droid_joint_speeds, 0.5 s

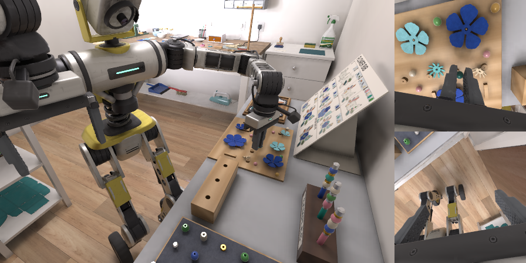R joints -21 131 41 114 -50 86 -135, 352 -247 238, 0 0 -100, 0 -100 0, 110. L joints 78 51 -75 101 -97 97 45, 453 237 51, 0 0 -100, -7 -100 0, 12. Torso joints 375. Base. Camera 705 -268 457, -61 57 -56, 68 73 0

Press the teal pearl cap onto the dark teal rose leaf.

[0.00, 0.00, 0.00, 0.00, 0.00, 0.00, 0.00, 0.00, -0.01, 0.46, 0.10, 0.26, 0.13, 0.03, -0.19, 1.00, 0.000, 0.000, 0.000, 0.000]
